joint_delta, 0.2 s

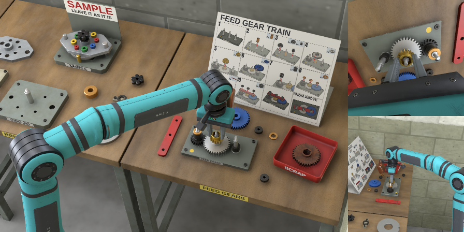R joints 40 5 97 0 78 -40, 558 -410 78, 0 0 -100, -1 100 0, 31. Camera -524 -809 1565, 57 29 -77, 36 -93 -8

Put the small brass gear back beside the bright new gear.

R500500505500494500491
